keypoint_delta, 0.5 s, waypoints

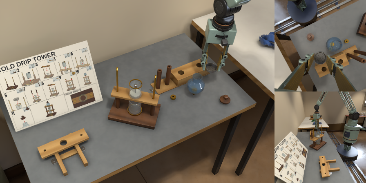R 391 1131 1215, 0 100 1, -100 0 7, 56. Base. Camera 1275, 2 74 67, 100 -3 0

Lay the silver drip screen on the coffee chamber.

R365403460482500470519500526 B500500500
